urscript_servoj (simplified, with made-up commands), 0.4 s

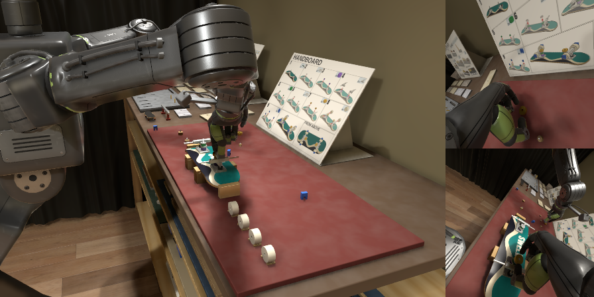R joints 110 39 -119 113 112 -34 -21, 406 -52 80, -1 0 -100, 16 99 0, 12, tips 17 28 107, 18 66 108, 7 44 74, -10 40 66, -21 39 59. L joints 101 36 -120 90 61 -72 105, 584 250 34, 0 -1 -100, -76 -65 0, 16, tips 17 -25 106, 17 -69 108, 6 -43 74, -10 -40 66, -21 -39 60. Torso joints 401. Base. Camera 136 -851 425, 31 88 -36, 94 -34 -1
right: servoj([1.9170, 0.6859, -2.0827, 1.9808, 1.9488, -0.5873, -0.3649])
right: rq_move(224)
right: set_thumb([0.017, 0.028, 0.107])
right: set_index([0.018, 0.066, 0.108])
right: set_middle([0.007, 0.044, 0.074])
right: set_ring([-0.010, 0.040, 0.066])
right: set_little([-0.021, 0.039, 0.059])
left: servoj([1.7669, 0.6243, -2.0927, 1.5789, 1.0567, -1.2569, 1.8397])
left: rq_move(211)
left: set_thumb([0.017, -0.025, 0.106])
left: set_index([0.017, -0.069, 0.108])
left: set_middle([0.006, -0.043, 0.074])
left: set_ring([-0.010, -0.040, 0.066])
left: set_little([-0.021, -0.039, 0.060])
set_torso([0.401])
set_base([0.000, 0.000, 0.0000])

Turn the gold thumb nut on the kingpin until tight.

right: servoj([1.5755, 0.5747, -1.6679, 1.6401, 2.1811, -1.2214, -1.2452])
right: rq_move(225)
right: set_middle([0.007, 0.044, 0.073])
left: servoj([1.7593, 0.6228, -2.0956, 1.5769, 1.0503, -1.2520, 1.8456])
left: rq_move(212)
left: set_index([0.016, -0.069, 0.108])
set_torso([0.406])
